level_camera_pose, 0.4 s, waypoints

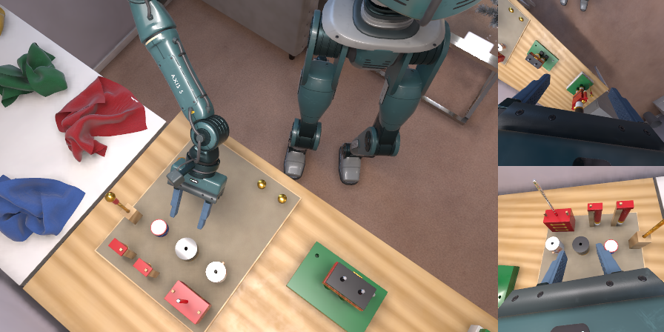R -137 860 191, -28 71 -65, -92 0 40, 55. L 486 451 123, 0 100 0, 99 0 -10, 110. Base. Camera 1767, 0 94 34, 100 0 0
R466715298472571435408500540055 L622613281500600500599500490110 B500500500

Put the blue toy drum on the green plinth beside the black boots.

R445733300475571434407500535056 L621613281
